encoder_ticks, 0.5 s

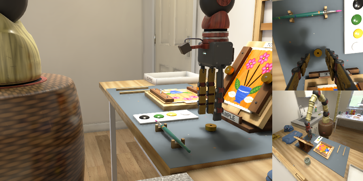R joints 25 17 31 101 1 30 -5, 495 -216 73, 1 0 -100, 36 93 1, 48. Torso joints 248. Base. Camera -35 -666 270, 53 82 -21, 84 -54 -1
2336,2247,2402,3199,2059,2385,1994,48,248,0,0,2048

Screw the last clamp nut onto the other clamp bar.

2332,2294,2425,3177,2048,2339,2014,48,248,0,0,2048
